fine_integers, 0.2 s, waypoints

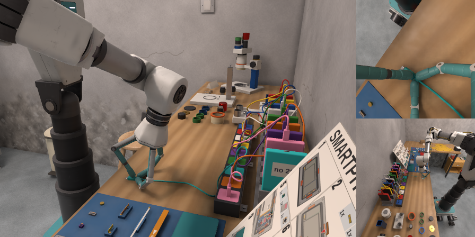R 341 -203 -17, -33 -3 -94, 94 9 -34, 8, tips 0 -12 166, 6 3 167, -10 4 167. Base. Camera 611 -766 409, -23 90 -36, 97 25 -1
34144,-20324,-1713,-19425,-21364,3694,760,0,-1249,16649,646,334,16713,-1005,409,16699,0,0,0

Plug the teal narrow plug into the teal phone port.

33943,-20403,-2615,-19400,-21305,3774,0,0,-1032,16534,292,132,16505,-512,307,16491,5,10,0
